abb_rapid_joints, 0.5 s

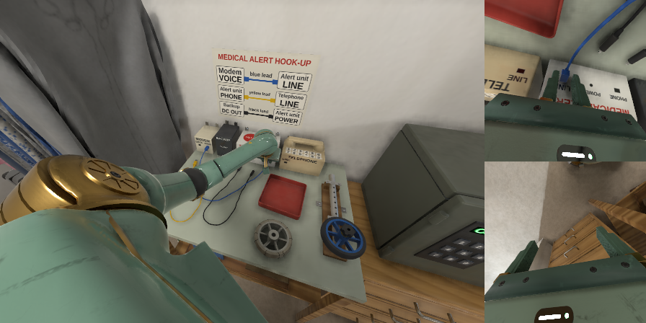R joints 13 41 -27 102 75 -108 63, 375 -319 775, 0 0 -100, 0 100 0, 110. L joints 37 30 -20 74 42 -87 65, 606 414 866, 45 24 -86, -48 88 -1, 24. Torso joints 369. Base. Head 47 43. Camera 113 60 1411, 50 53 -68, 73 -69 0
T_ROB_R: MoveAbsJ [12.9,41.2,-26.6,102.2,74.6,-108.2,62.6], vmax, fine, tool0;
T_ROB_R: g_MoveTo 110.0;
T_ROB_L: MoveAbsJ [37.3,30.1,-20.1,74.2,42.2,-86.6,64.5], vmax, fine, tool0;
T_ROB_L: g_MoveTo 23.7;
Set_torso [368.7];
Set_base [0.0,0.0,0.0];
Set_head [46.5,42.9];

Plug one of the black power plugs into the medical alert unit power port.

T_ROB_R: MoveAbsJ [12.9,41.2,-26.6,102.1,74.6,-108.1,62.5], vmax, fine, tool0;
T_ROB_L: MoveAbsJ [23.2,38.7,-15.3,89.2,48.9,-85.5,60.4], vmax, fine, tool0;
T_ROB_L: g_MoveTo 29.7;
Set_base [0.2,0.1,0.0];
